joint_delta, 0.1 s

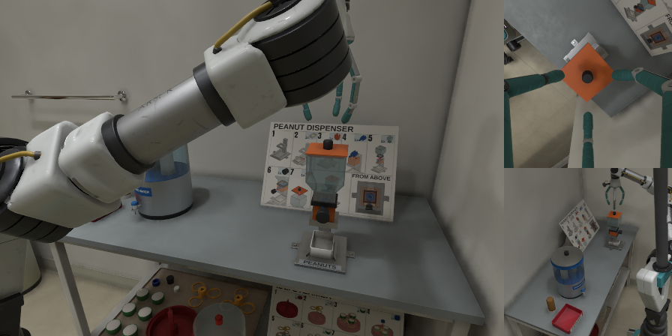R joints 147 55 -107 83 113 -114 88, 582 -437 358, 1 -2 -100, 51 -86 2, 77, tips 0 -45 199, 39 23 199, -39 23 199. Torso joints 214. Base. Camera -64 -648 480, 79 51 -35, 54 -84 -3

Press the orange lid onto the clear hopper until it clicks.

R502496502493500495498501t500500500i500500500m500500500 B500500500
